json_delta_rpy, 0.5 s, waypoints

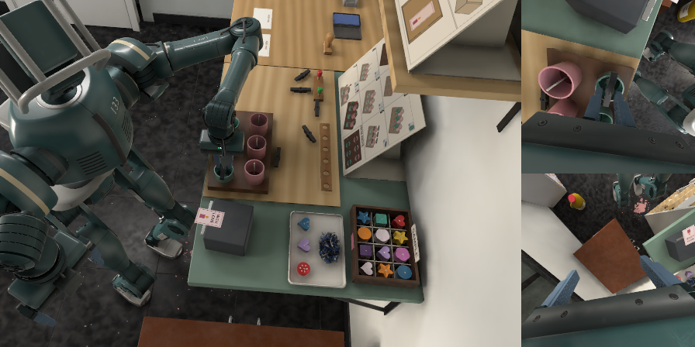R 356 -323 317, 0 0 -100, 0 100 0, 110. L 358 162 90, 1 1 -100, -91 -42 -1, 22. Base. Camera 719 -362 1031, -23 49 -84, 88 48 4

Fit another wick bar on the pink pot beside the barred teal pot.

{"right": {"position": {"x": 0.0, "y": 0.1, "z": 0.0}}, "left": {"position": {"x": 52.7, "y": 70.7, "z": 39.7}, "rotation": {"roll": -0.1, "pitch": 0.0, "yaw": 0.0}}, "base": {"forward": -0.1, "left": 0.2, "turn_left": 0.0}}
